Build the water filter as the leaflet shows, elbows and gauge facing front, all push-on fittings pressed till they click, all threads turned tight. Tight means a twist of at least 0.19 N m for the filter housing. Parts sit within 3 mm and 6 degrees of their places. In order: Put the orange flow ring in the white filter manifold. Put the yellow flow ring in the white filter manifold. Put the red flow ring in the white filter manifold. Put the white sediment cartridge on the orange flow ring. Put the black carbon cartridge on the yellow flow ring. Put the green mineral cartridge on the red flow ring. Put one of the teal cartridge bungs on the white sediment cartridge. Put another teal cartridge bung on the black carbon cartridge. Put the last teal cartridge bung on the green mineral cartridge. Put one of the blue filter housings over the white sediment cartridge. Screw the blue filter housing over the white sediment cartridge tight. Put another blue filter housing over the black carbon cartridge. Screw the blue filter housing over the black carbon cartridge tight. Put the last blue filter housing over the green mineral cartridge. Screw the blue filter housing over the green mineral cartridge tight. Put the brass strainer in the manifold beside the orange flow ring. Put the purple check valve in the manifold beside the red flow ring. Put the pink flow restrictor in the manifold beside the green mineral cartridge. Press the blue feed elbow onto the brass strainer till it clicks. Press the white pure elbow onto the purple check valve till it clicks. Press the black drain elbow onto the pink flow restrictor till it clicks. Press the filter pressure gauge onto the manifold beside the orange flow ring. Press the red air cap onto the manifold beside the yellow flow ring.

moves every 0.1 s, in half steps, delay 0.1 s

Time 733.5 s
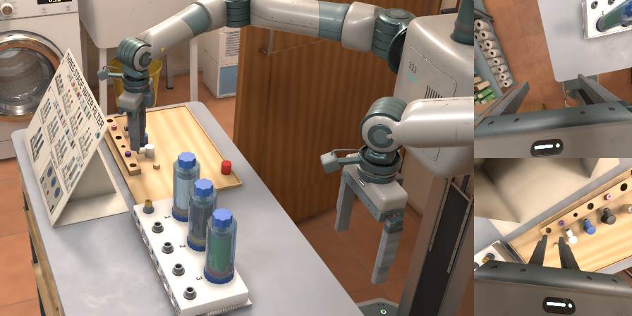C534 R448757635501600500510500599030e513677689 L568703476500600500466500594128e646610449

R471538529501450502500
R487526515
hold
hold
R502496501
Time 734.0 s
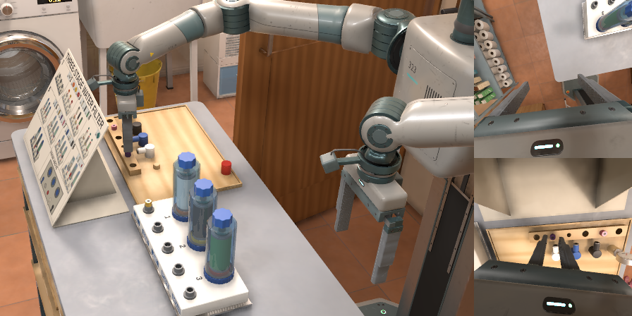C534 R443763640500600500481500598030e513680688 L568703476500600500466500594128e646610449

R502496501500500500500
hold
hold
R502514501
R502528499
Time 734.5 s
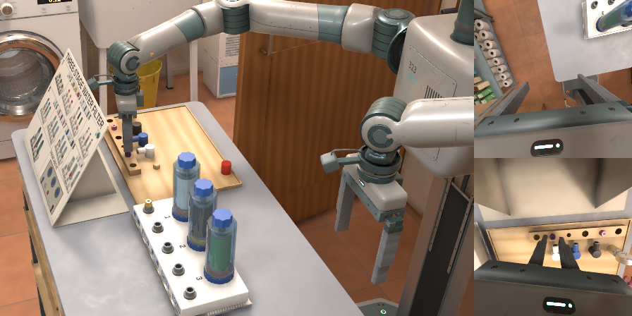C534 R443763640500600500481500598030e513680688 L568703476500600500466500594128e646610449

R502536499
R502530499
R502518501
hold
hold
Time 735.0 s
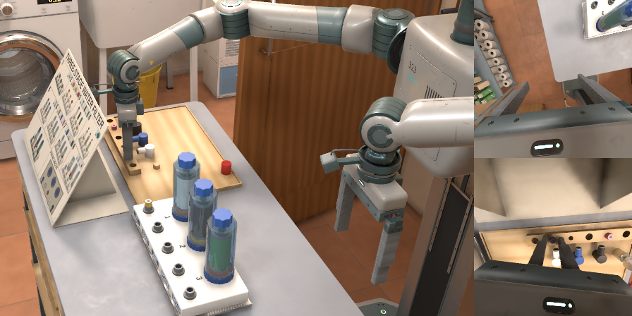C534 R443770640500600500481500598030e512684687 L568703476500600500466500594128e646610449

R502498499500500500479
hold
hold
hold
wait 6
R504468499e497480497
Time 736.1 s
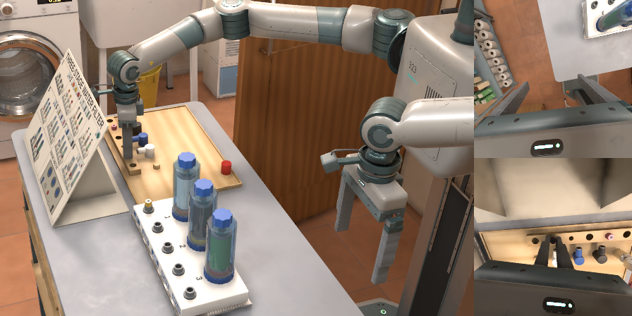C534 R443770640500600500481500598016e512684686 L568703476500600500466500594128e646610449

R507440491
R518418459498496501500
R532422422
R546436388500494500500
R551454369501492498500
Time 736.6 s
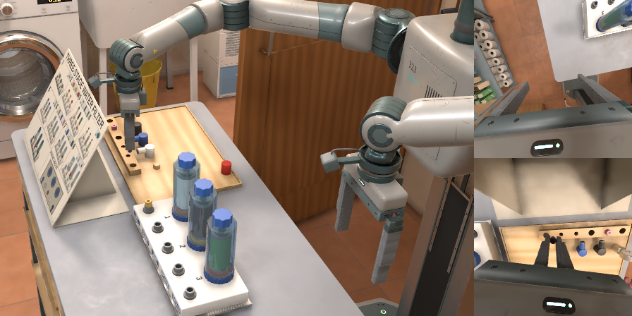C534 R447756629499600500479500598016e511676685 L568703476500600500466500594128e646610449

R555466362501492498500
R555470360500492500500
R555468360500492500500
R555470360498492499500e480486407
R556474358498494499500e483484396
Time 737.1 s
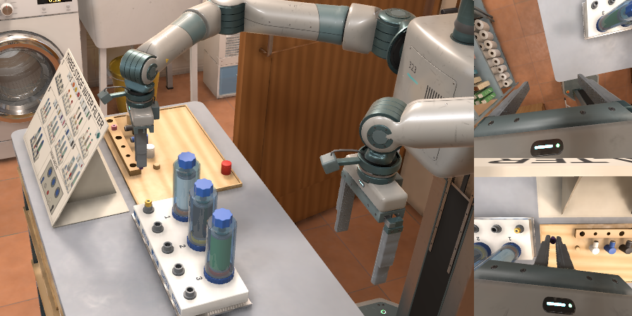C534 R459749597500600500473500596016e507673668 L568703476500600500466500594128e646610449

R556478358498494499500
R556486358500492500500
R556492358500492500500
R556500358500492500500
R556504358498492499500
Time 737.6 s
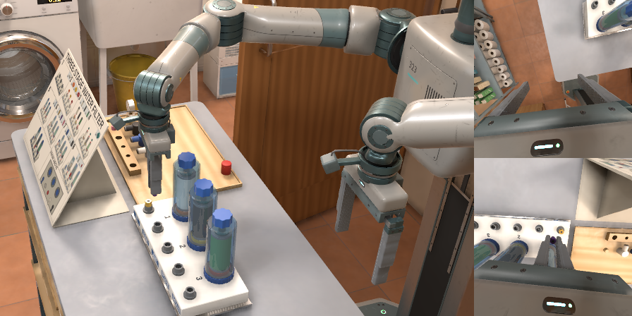C534 R471746565500600501468500595016e505671643 L568703475500600500466500594128e646610449

R555504360498492501500
R555504360498492501500
R555506360
R553512367499494502500
R541532397499494502500
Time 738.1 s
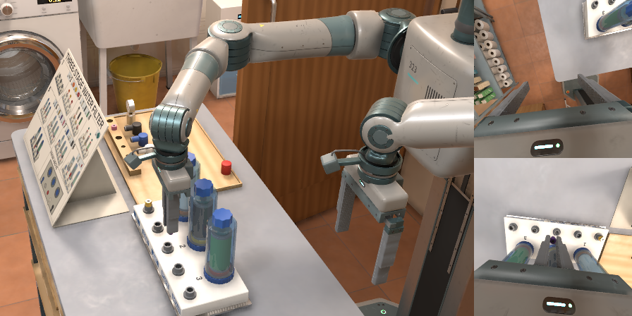C534 R483748534500600500463500593016e510673614 L568703475500600500466500594128e646610449

R526548437
R512542472
hold
hold
hold
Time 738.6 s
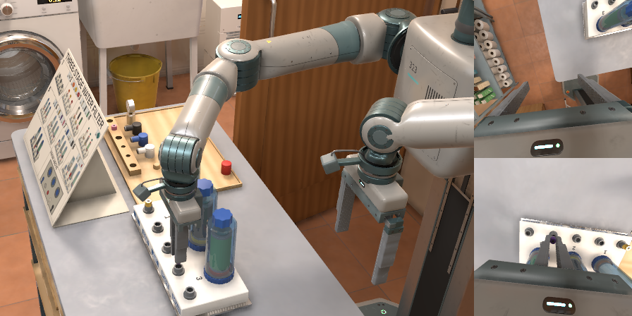C534 R486755525500600500461500592016e514678605 L568703476500600500466500594128e645610449

hold
R503504503
R503512505
R503520505499500498500
R501522504
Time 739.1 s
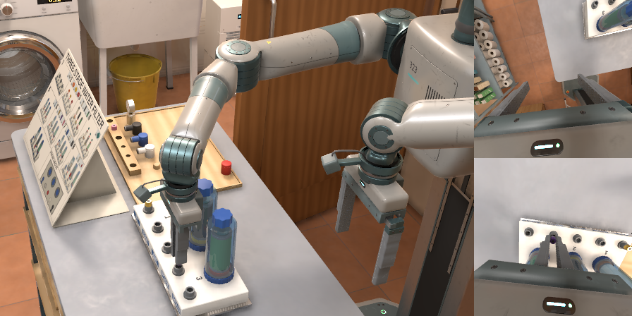C534 R486757525500600500461500592016e514678605 L568703475500600500466500594128e646610449

R501522504
R503522503
R503516503
hold
hold
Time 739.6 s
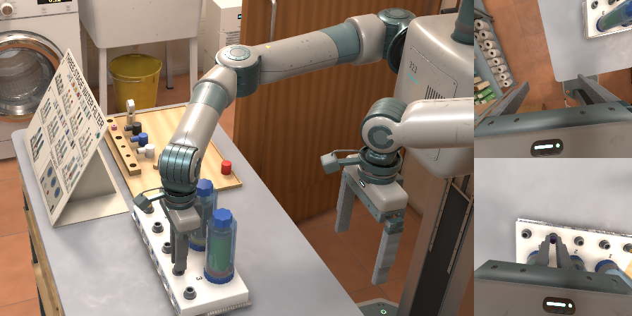C534 R486762525501600500461501592016e514682605 L568703475500600500466500594128e646610449

hold
hold
hold
hold
hold
R501498504500500500511
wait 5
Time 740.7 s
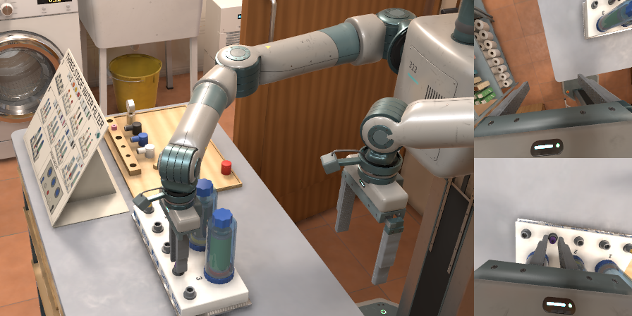C534 R486762525501600500461501592027e514682605 L568703475500600500466500594128e646610449

R501466502
R499434510
R486412542
R473416582
R457434617500500500500
R449454637500500500503
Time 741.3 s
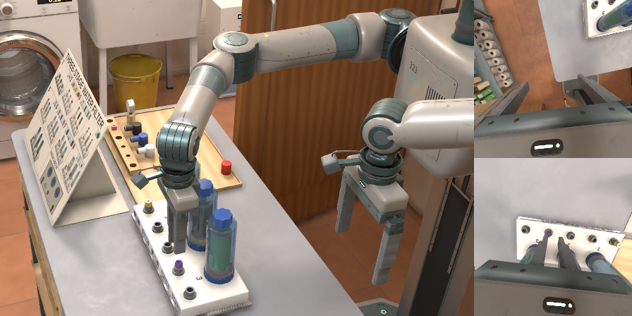C534 R484749531500600500461500592027e511674612 L569703475500600500466500594128e646610449

R445470647
R444472649e480482623
R446472649e488478619
R446472649
R446474649501502498500
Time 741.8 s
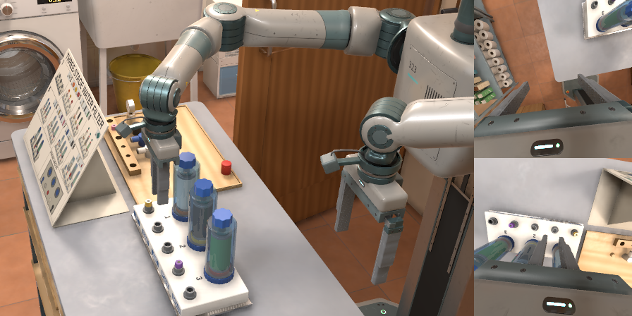C534 R470741565500600499461501592030e505668647 L568703475500600500466500594128e646610449

R444472650501506498500
R444474650500514500500
R444474649502522501500
R446474649502528501500
R446472649502530501500
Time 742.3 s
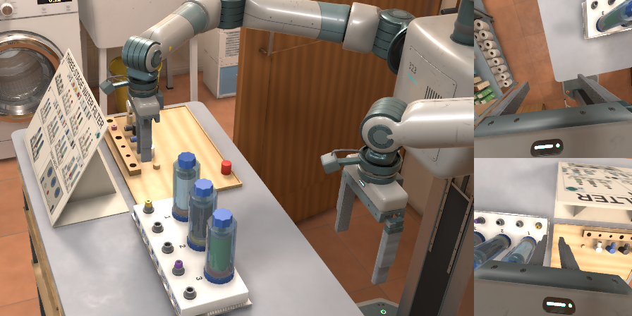C534 R458735598500600499470501595030e507666670 L568703476500600500466500594128e646610449

R444478649500530500500
R444484649500530500500
R444492649500530500500e519496557
R444496650502530501500
R444498650502530501500
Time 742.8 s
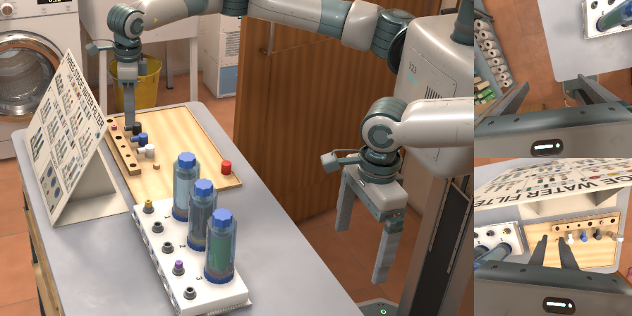C534 R445732631501600499493501600030e512665686 L568703476500600500466500594128e646610449

R446500649502530501500
R446500649502530501500
R447504645502530501500
R455534625502526501500
R465572596501520502500
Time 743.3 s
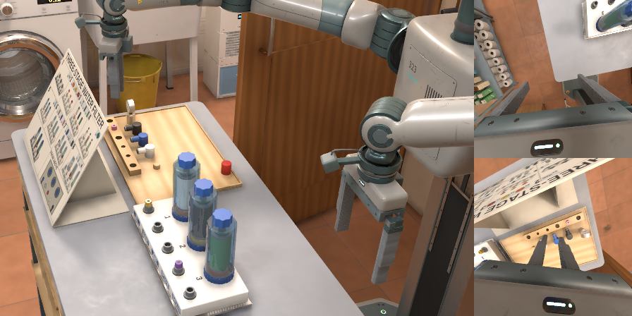C534 R434732661501600499514501599030e514666690 L568703476500600500466500594128e646610449

R480612557
R491634525
R501630504
R502606499
R504562499
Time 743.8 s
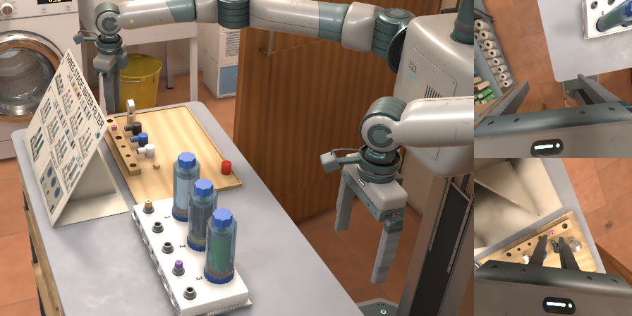C534 R429758674501600499522500597030e512680687 L568703476500600500466500594128e646610449

R505526497
R502504499
hold
hold
R505508495
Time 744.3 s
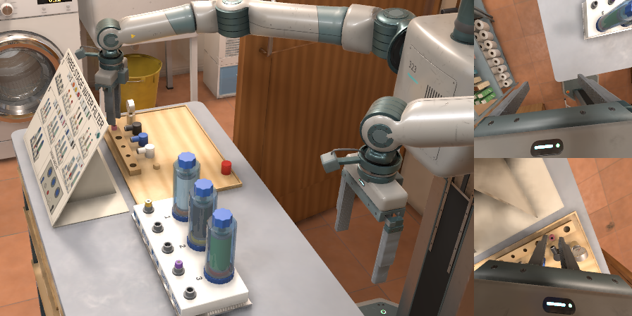C534 R429763674500600500522500597030e512682687 L568703476500600500466500594128e646610449

R506520493
R505530495
R503532497
R502522499500502500500
hold
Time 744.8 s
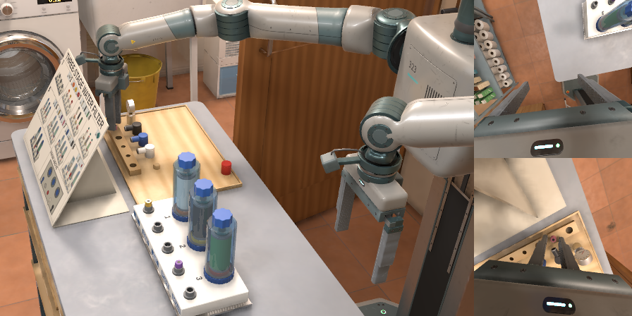C534 R429769673500600500522500597030e512686685 L568703476500600500466500594128e646610449

R504500501
R504498501502500501479
hold
hold
hold
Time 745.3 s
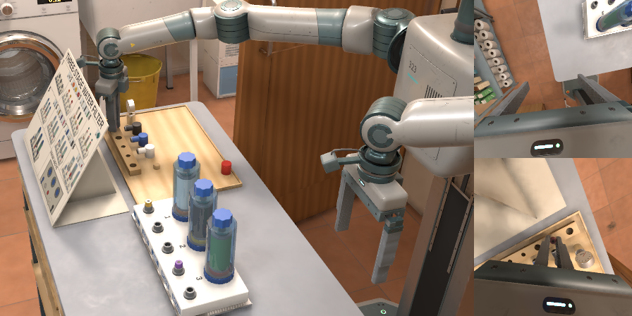C534 R429770673500600500523500597016e512686685 L568703476500600500466500594128e646610449

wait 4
R505498497
hold
hold
hold
R505466497
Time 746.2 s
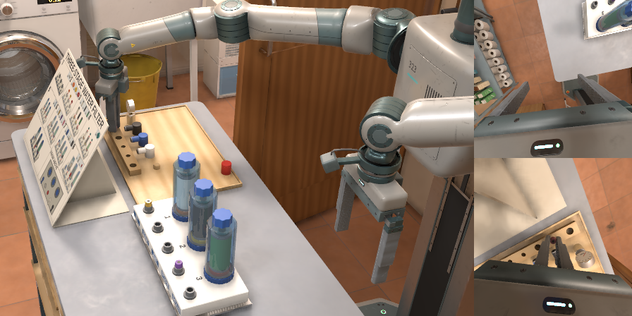C534 R429770673500600501523499597015e512686685 L568703476500600500466500594128e646610449

R505430497
R503386497
R505360497
R511354482500506500500
R519366460500516500500e503430505
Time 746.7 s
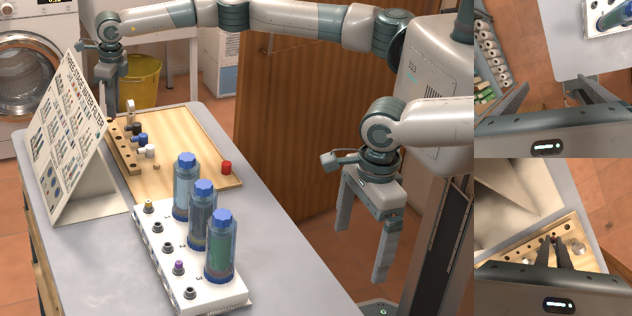C534 R429750672500600500523500597015e513674690 L568703476500600500466500594128e646610449

R535408418501534498500e499448496
R549448385499548498500e498466491
R557480360499556498500
R561492353498560499500
R562494351498560499500
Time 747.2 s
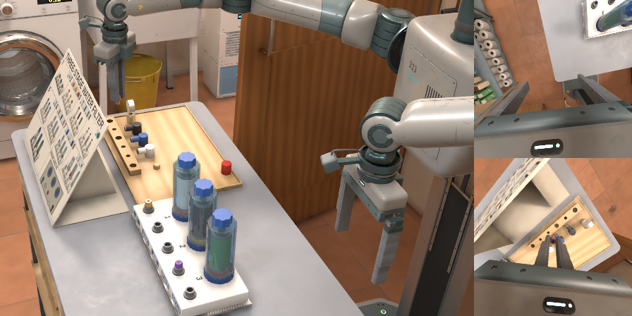C534 R437735651500600501551499586015e513666689 L568703476500600500466500594128e646610449

R562496351498560499500
R560496351498560499500
R560496351498562499500
R560496351500562500500
R561496353500562500500
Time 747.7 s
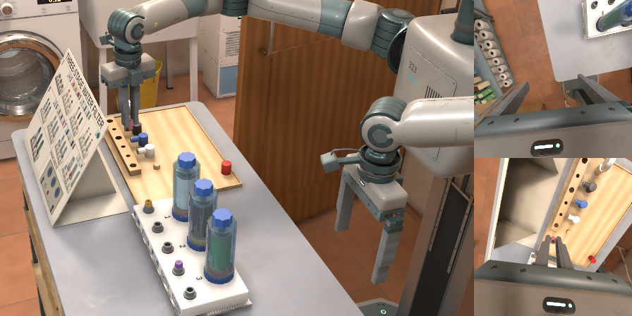C534 R450734618500600501584500554015e509665677 L568703476500600500466500594128e646610449

R561496353500560500500e481490405
R561496353498560499500e484492402
R560494353498560499500e488490395
R560496353498560499500
R559502354500560500500
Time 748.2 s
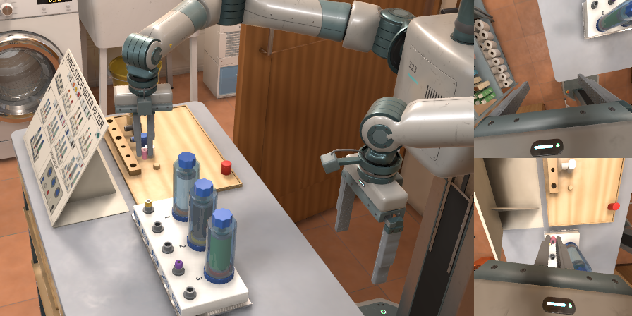C534 R463734584501600501599499510015e505663655 L568703476500600500466500594128e646610449

R559510354499560502500
R560522357499560502500
R560530359498560501500
R557536360498560501500
R557538360498560501500
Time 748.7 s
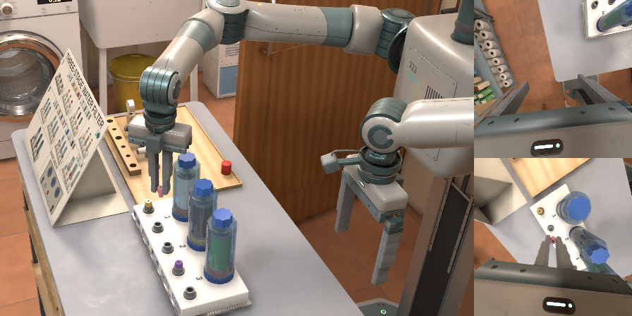C534 R476738552500600501594500465015e507665628 L568703475500600500466500594128e646610449

R557538360499558502500
R557538360499558502500
R557538360499558502500
R556540366498556501500
R546548394498544501500
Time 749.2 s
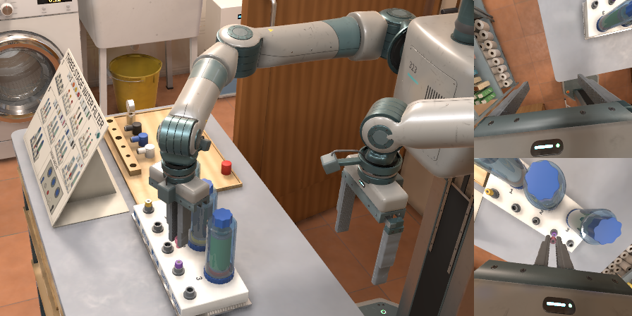C534 R488747520501600501569500427015e518672597 L568703475500600500466500594128e646610449

R532552428498532501500
R516540465
hold
R502504501
R501498504500500500500
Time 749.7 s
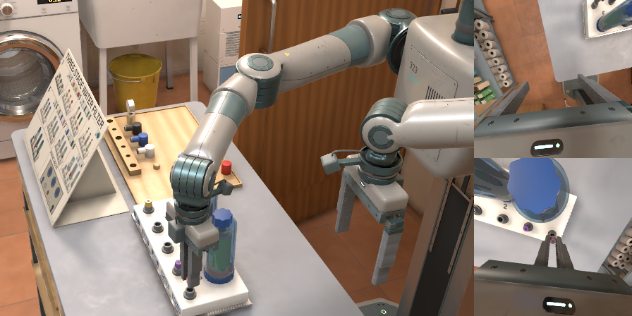C534 R493755507500600500554500416015e525677586 L568703475500600500466500594128e645610449

hold
hold
R503504505
R504508509
hold
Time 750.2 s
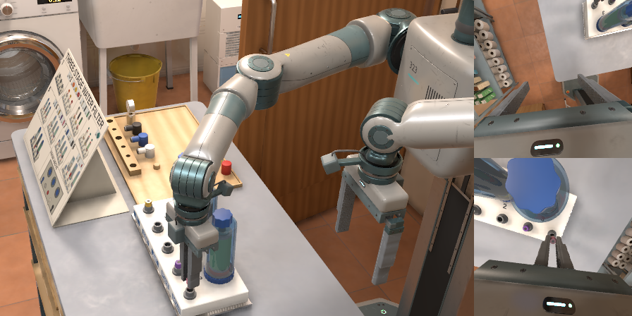C534 R493756507500600500555500416015e525677586 L568703475500600500466500594128e645610449

hold
hold
R503498503
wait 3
R500498506
hold
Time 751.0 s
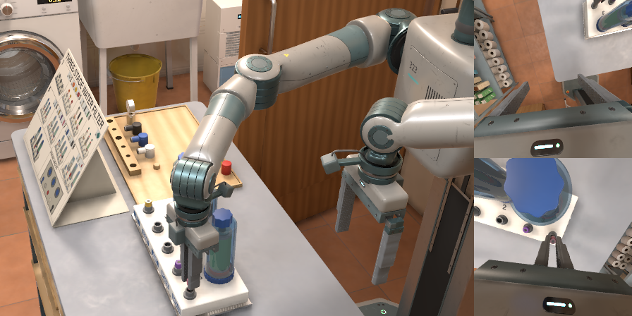C534 R493757508500600500554500416015e524678587 L568703475500600500466500594128e645610449

R500498506
hold
hold
hold
R503506503
R501514502
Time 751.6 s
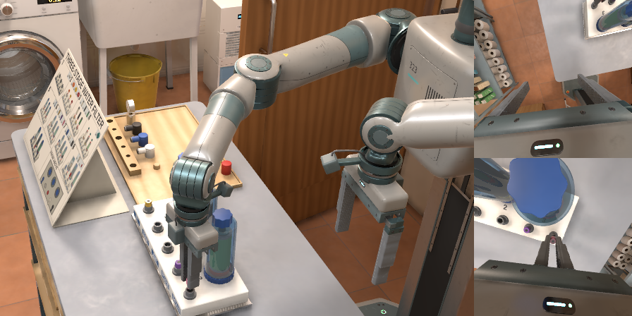C534 R493757508500600500554500416015e524678587 L568703475500600500466500594128e645610449

R501522502
R501522502
R503516503
hold
hold
